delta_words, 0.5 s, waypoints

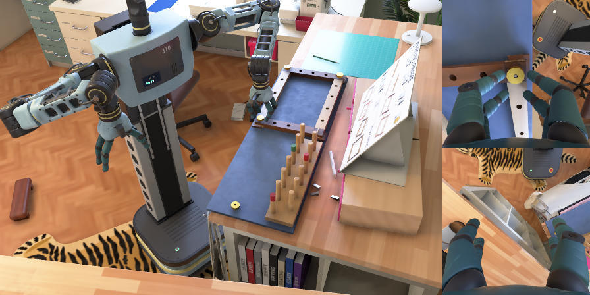R -350 832 887, 0 100 0, 79 0 62, 112, tips 19 -66 131, 19 66 131, -19 66 131, -19 -66 131. L 62 1080 1316, 0 100 0, -88 0 48, 33, tips 19 24 131, 19 -25 131, -19 -20 130, -19 20 130. Base. Camera 2049, -6 69 73, 100 9 0

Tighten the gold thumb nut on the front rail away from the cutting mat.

R right 0t500500500i500500500m500500500r500500500 L left 23 down 1 near 4 ccw 78 open 1t500501500i500499500m500497501r500504501 B500500500
